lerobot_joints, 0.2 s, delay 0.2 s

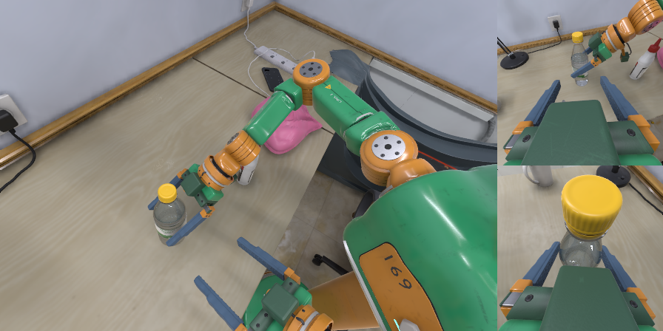R joints 53 86 -79 121 42 -26 41, 422 -241 95, 70 27 -67, 35 -94 0, 80. L joints 79 27 -98 135 -164 53 -108, 330 -114 189, 45 -77 -45, -86 -51 1, 80. Torso joints 738. Camera 398 -28 596, -31 -53 -79, -95 25 20
{"right_j1.pos": 52.5, "right_j2.pos": 86.0, "right_j3.pos": -78.9, "right_j4.pos": 121.3, "right_j5.pos": 42.3, "right_j6.pos": -25.5, "right_j7.pos": 40.6, "right_grip.pos": 100, "left_j1.pos": 79.1, "left_j2.pos": 26.8, "left_j3.pos": -97.7, "left_j4.pos": 135.0, "left_j5.pos": -163.9, "left_j6.pos": 53.3, "left_j7.pos": -108.3, "left_grip.pos": 100, "t1.pos": 737.9}

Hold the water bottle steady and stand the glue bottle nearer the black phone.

{"right_j1.pos": 53.2, "right_j2.pos": 94.7, "right_j3.pos": -77.7, "right_j4.pos": 128.4, "right_j5.pos": 47.8, "right_j6.pos": -24.9, "right_j7.pos": 37.2, "right_grip.pos": 100, "left_j1.pos": 79.1, "left_j2.pos": 26.8, "left_j3.pos": -97.7, "left_j4.pos": 135.2, "left_j5.pos": -164.0, "left_j6.pos": 53.4, "left_j7.pos": -108.3, "left_grip.pos": 100, "t1.pos": 737.9}
